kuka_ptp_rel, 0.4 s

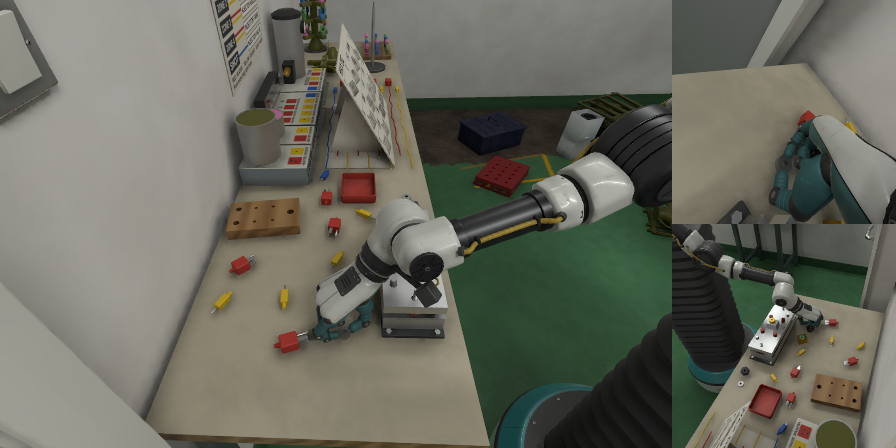R joints 35 10 41 20 -38 -18, 602 -317 -5, 2 0 -100, 100 7 3, 8, tips 18 30 106, 18 63 107, 6 43 73, -10 40 65, -21 39 58. Torso joints 443. Base. Camera 701 2 550, -21 -71 -67, -95 32 -4

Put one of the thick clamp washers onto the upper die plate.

PTP_REL {A1 -1.41, A2 0.10, A3 3.93, A4 -0.87, A5 -2.35, A6 1.44}
GRIP(0.0)
SET_thumb({thumb_x -0.1, thumb_y 2.7, thumb_z -0.5})
SET_index({index_x 0.3, index_y -2.1, index_z -0.9})
SET_middle({middle_x 0.1, middle_y 0.0, middle_z -2.6})
SET_ring({ring_x 0.0, ring_y 0.0, ring_z -2.5})
SET_little({little_x 0.2, little_y 0.0, little_z -2.6})
